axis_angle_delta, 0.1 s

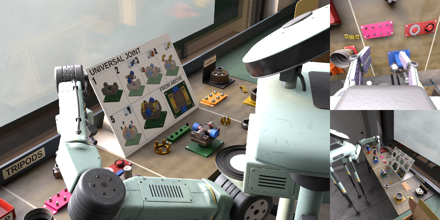R 669 -106 149, -1 -1 -100, -56 -83 1, 74. Base. Camera 236 847 876, 17 -86 -49, -98 -20 0

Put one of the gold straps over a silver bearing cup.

position: 3.7 4.3 0.0; rotation: 0.35 -0.44 -0.83 1.2
base: 0.0 0.0 0.0
